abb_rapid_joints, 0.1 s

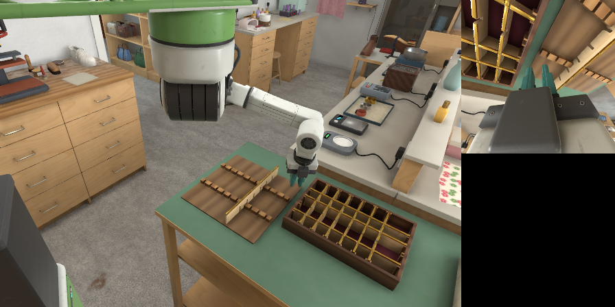R joints -65 70 109 102 -56 -79 73, 739 94 934, 9 15 -98, -88 48 -1, 18. Torso joints 590. Base. Camera 151 -481 1616, 39 71 -59, 89 -45 4
MoveAbsJ [-64.7,70.5,108.7,102.1,-56.3,-79.2,72.9], vmax, fine, tool0;
g_MoveTo 17.9;
Set_torso [589.6];
Set_base [0.0,0.0,0.0];

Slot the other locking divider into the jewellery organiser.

MoveAbsJ [-70.1,73.8,113.2,106.3,-56.4,-74.4,82.3], vmax, fine, tool0;
Set_torso [590.4];
Set_base [0.0,-0.1,0.0];
